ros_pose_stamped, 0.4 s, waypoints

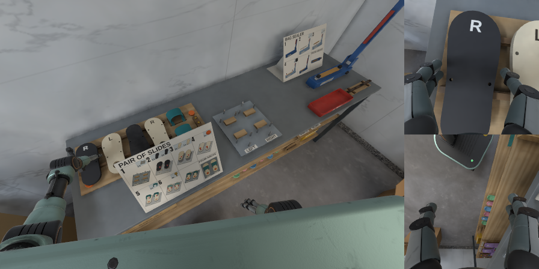R 165 -237 926, 6 0 -100, 85 53 5, 126, tips 0 -75 146, 12 74 147, -12 74 147. L 543 538 842, 48 22 -85, 43 -90 0, 107, tips 0 63 145, 12 -61 146, -12 -61 146. Base. Camera 121 -8 1649, 54 -7 -84, -13 -99 0
right_pose: {position: {x: 0.1652, y: -0.2371, z: 0.9265}, orientation: {x: 0.484, y: 0.874, z: 0.015, w: 0.027}}
right_gripper: {position: 0.1261}
right_thumb: {thumb_x: 0.0000, thumb_y: -0.0749, thumb_z: 0.1456}
right_index: {index_x: 0.0115, index_y: 0.0737, index_z: 0.1467}
right_middle: {middle_x: -0.0115, middle_y: 0.0737, middle_z: 0.1467}
left_pose: {position: {x: 0.5428, y: 0.5380, z: 0.8424}, orientation: {x: -0.938, y: -0.210, z: -0.269, w: 0.059}}
left_gripper: {position: 0.1071}
left_thumb: {thumb_x: 0.0000, thumb_y: 0.0628, thumb_z: 0.1454}
left_index: {index_x: 0.0115, index_y: -0.0615, index_z: 0.1465}
left_middle: {middle_x: -0.0115, middle_y: -0.0615, middle_z: 0.1465}
base: {forward: 0.0000, left: 0.0000, turn_left: 0.000}

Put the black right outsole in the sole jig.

right_pose: {position: {x: 0.1650, y: -0.2369, z: 0.9266}, orientation: {x: 0.484, y: 0.874, z: 0.016, w: 0.027}}
right_index: {index_x: 0.0115, index_y: 0.0736, index_z: 0.1468}
right_middle: {middle_x: -0.0115, middle_y: 0.0736, middle_z: 0.1468}
left_pose: {position: {x: 0.5427, y: 0.5383, z: 0.8327}, orientation: {x: -0.939, y: -0.210, z: -0.265, w: 0.060}}
left_gripper: {position: 0.1075}
left_thumb: {thumb_x: 0.0000, thumb_y: 0.0627, thumb_z: 0.1454}
left_index: {index_x: 0.0115, index_y: -0.0618, index_z: 0.1464}
left_middle: {middle_x: -0.0115, middle_y: -0.0618, middle_z: 0.1464}
base: {forward: 0.0000, left: 0.0001, turn_left: 0.000}
